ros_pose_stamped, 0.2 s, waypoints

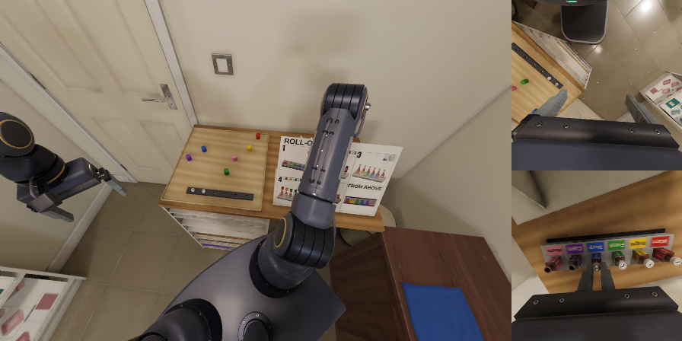R 324 -697 92, 0 0 -100, 81 59 0, 13. L 413 168 324, 0 0 -100, 0 100 0, 110. Base. Head -35 55. Camera 30 -41 740, 47 -33 -82, -58 -82 0
right_pose: {position: {x: 0.3239, y: -0.6972, z: 0.0917}, orientation: {x: 0.455, y: 0.891, z: -0.002, w: 0.001}}
right_gripper: {position: 0.0128}
left_pose: {position: {x: 0.4129, y: 0.1675, z: 0.3236}, orientation: {x: 0.000, y: -1.000, z: 0.000, w: 0.001}}
left_gripper: {position: 0.1100}
base: {forward: 0.0000, left: 0.0000, turn_left: 0.000}
head: {pan: -0.615, tilt: 0.961}

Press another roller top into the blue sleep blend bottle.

right_pose: {position: {x: 0.3249, y: -0.6967, z: 0.0921}, orientation: {x: 0.454, y: 0.891, z: 0.001, w: 0.001}}
right_gripper: {position: 0.0000}
left_pose: {position: {x: 0.4136, y: 0.1663, z: 0.3239}, orientation: {x: 0.000, y: -1.000, z: 0.000, w: 0.001}}
